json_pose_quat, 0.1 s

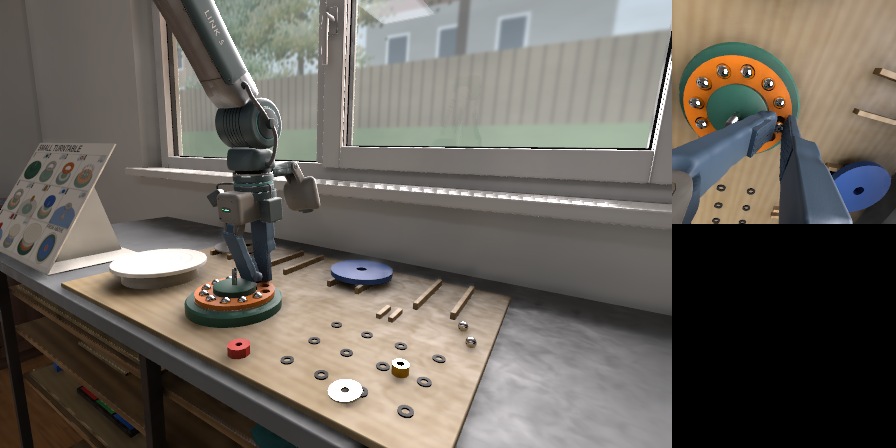R 522 -117 49, 8 -2 -100, 96 -26 9, 11. Camera 14 -411 251, 94 30 -19, 31 -95 3
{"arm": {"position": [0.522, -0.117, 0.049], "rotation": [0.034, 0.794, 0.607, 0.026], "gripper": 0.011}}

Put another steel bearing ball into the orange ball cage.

{"arm": {"gripper": 0.026}}
